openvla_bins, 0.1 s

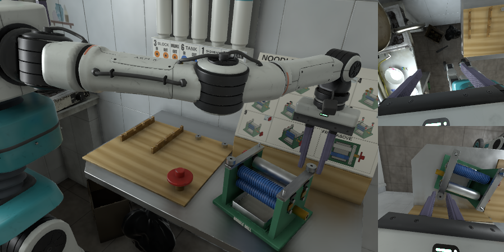R 312 100 689, -2 88 47, -81 -29 51, 33. L -528 -315 919, -2 88 47, 87 25 -42, 128. Base. Camera 578, 2 -88 -47

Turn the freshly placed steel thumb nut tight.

128 128 128 128 122 124 66 128 128 128 128 128 128 255 128 128 128
